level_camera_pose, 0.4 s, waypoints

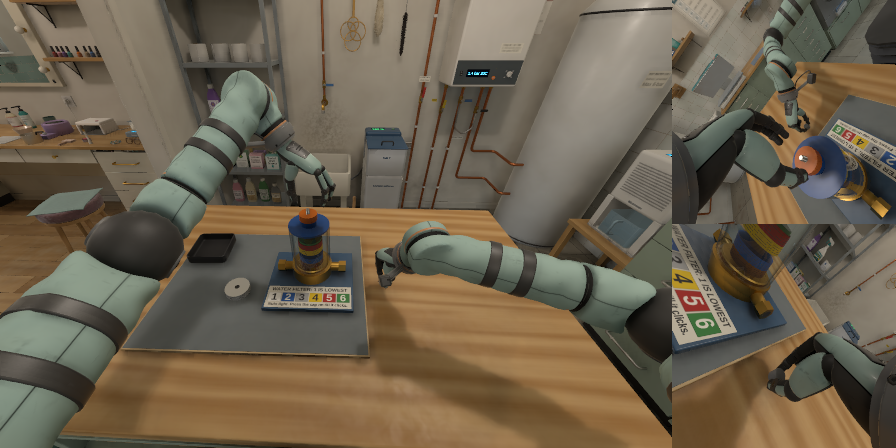R 110 456 400, 0 100 0, -32 0 95, 5, tips 14 27 104, 13 51 105, 5 38 52. L -56 261 443, 0 100 1, -98 0 22, 48, tips 13 -9 104, 18 -70 105, 3 -69 105. Base. Head 1 28. Camera 487, 0 59 81, 100 0 0
R528614350500600500468500595005t500500500i500500500m500500500 L486565361500600501402500522048t500500500i500500500m500500500 B500500500 E500500

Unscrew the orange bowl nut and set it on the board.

R527615350500600500468500595000t501513496i502487495m500500501 L485566361500600501403500526048
